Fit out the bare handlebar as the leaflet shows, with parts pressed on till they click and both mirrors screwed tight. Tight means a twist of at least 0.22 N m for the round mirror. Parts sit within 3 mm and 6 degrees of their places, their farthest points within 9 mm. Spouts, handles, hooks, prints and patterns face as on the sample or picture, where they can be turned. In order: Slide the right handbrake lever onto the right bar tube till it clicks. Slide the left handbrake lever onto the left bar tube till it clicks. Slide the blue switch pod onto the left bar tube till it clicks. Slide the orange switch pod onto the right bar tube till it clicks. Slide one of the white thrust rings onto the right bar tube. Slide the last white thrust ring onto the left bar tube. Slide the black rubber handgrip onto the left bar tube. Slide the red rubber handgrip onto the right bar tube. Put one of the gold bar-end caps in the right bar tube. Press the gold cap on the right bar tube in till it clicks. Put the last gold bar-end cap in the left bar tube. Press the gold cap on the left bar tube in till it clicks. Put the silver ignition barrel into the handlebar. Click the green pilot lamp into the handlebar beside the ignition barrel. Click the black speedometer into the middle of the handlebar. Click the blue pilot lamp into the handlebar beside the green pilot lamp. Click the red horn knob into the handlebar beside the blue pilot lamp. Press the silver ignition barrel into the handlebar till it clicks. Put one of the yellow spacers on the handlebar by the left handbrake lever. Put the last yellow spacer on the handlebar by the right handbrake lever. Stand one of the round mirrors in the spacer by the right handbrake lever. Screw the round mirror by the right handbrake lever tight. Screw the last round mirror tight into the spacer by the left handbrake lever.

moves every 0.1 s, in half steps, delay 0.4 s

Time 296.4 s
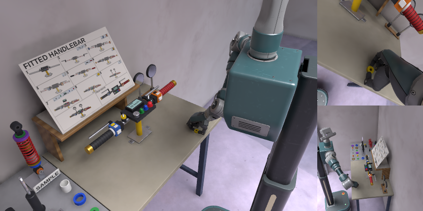C539 R539736486501600500420500560009t518530607i518563608m507544567r490541560l478540554e591638527

R452418509500502500500e502456513
R435406512e496456511
R422398514e490454512
R418394515498500500500
R416392515498502500500
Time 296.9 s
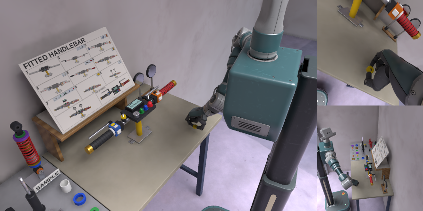C539 R535725487501600500420500560009t518530607i518563608m507544566r490542559l478540553e593631529

R416396515
R410406516
R403422519e439468501
R397442520
R393464519502498500500
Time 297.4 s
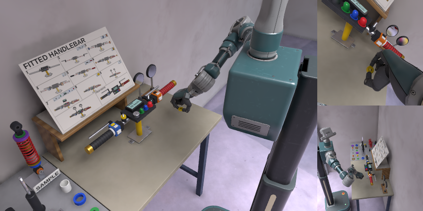C539 R514699492501600499421501562009t518530607i518563608m507544566r490542559l478540553e587621532

R404486515
R427504511502498502500
R456512506
R483514503
R498510500e496498499
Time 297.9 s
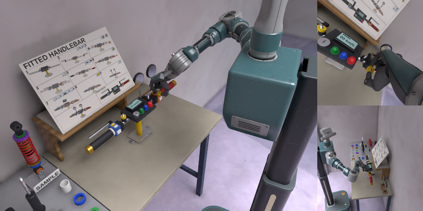C539 R488684497501600499421501561009t518530607i518563608m507544566r490542559l478540553e570616532

hold
R501500496
hold
hold
R500500498502500502500
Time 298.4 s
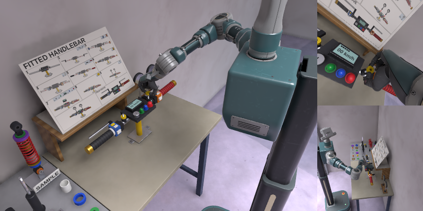C539 R480686499500600500420501561009t518530607i518563608m507544566r490542559l478540553e566617531

R500504498504500503500
R501508496504500503500
R501510496503500505500
R501512496
R502514498
